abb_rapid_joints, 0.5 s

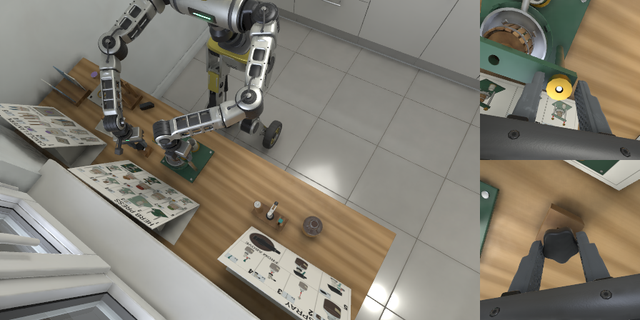R joints 82 14 -109 47 -81 69 -4, 580 -147 72, 0 0 -100, 60 -80 0, 38. L joints 83 23 -85 70 -97 90 -128, 543 122 177, 0 0 -100, -10 100 0, 37. Torso joints 409. Base. Camera 699 616 1128, -24 -29 -93, -51 85 -13
T_ROB_R: MoveAbsJ [82.4,14.0,-109.3,47.0,-81.0,69.5,-4.4], vmax, fine, tool0;
T_ROB_R: g_MoveTo 38.2;
T_ROB_L: MoveAbsJ [82.7,22.6,-84.8,69.6,-97.3,89.6,-127.6], vmax, fine, tool0;
T_ROB_L: g_MoveTo 36.8;
Set_torso [409.4];
Set_base [0.0,0.0,0.0];

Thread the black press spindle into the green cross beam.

T_ROB_R: MoveAbsJ [84.4,15.1,-109.0,49.5,-80.9,70.8,-3.3], vmax, fine, tool0;
T_ROB_R: g_MoveTo 32.7;
T_ROB_L: MoveAbsJ [83.9,22.7,-84.3,69.8,-96.2,91.4,-127.0], vmax, fine, tool0;
T_ROB_L: g_MoveTo 35.7;
